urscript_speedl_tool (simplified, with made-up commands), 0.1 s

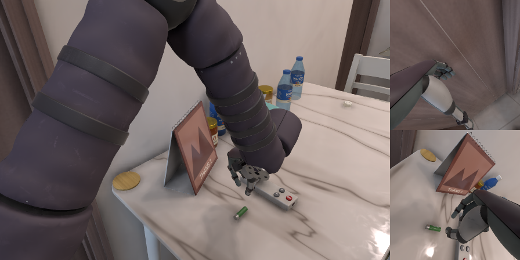R 101 524 579, 7 100 3, -47 1 88, 12, tips 15 22 140, 15 62 141, 7 35 80, -9 32 70, -22 32 63. L -582 317 430, 0 100 0, 57 0 -82, 114, tips 15 24 137, 21 -109 141, 4 -109 141, -13 -110 136, -28 -111 118. Camera 610, -3 51 86, 100 5 0

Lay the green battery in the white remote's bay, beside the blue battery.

right: speedl(in_tool([0.036, -0.020, 0.036, -0.05, 0.05, -0.58]), a=5)
right: rq_move(229)
right: set_thumb([0.000, 0.000, 0.000])
right: set_index([0.000, 0.000, 0.000])
right: set_middle([0.000, 0.000, 0.000])
right: set_ring([0.000, 0.000, 0.000])
right: set_little([0.000, 0.000, 0.000])
left: speedl(in_tool([0.000, 0.000, 0.000, 0.00, 0.00, 0.00]), a=5)
left: rq_move(0)
left: set_thumb([0.000, 0.000, 0.000])
left: set_index([0.000, 0.000, 0.000])
left: set_middle([0.000, 0.000, 0.000])
left: set_ring([0.000, 0.000, 0.000])
left: set_little([0.000, 0.000, 0.000])
